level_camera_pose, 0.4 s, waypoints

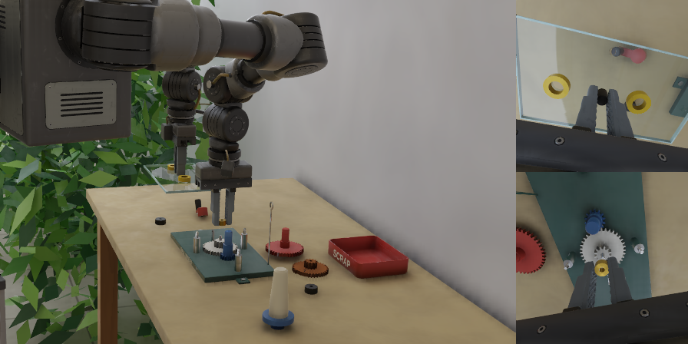R -50 544 1614, 0 100 0, -94 0 -34, 17. L -166 518 1899, 0 100 0, 34 0 -94, 13. Base. Camera 627, 1 26 97, 100 -5 0
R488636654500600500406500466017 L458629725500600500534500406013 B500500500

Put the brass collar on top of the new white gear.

R487637654500600500406500465000 L458629725500600500534500406000
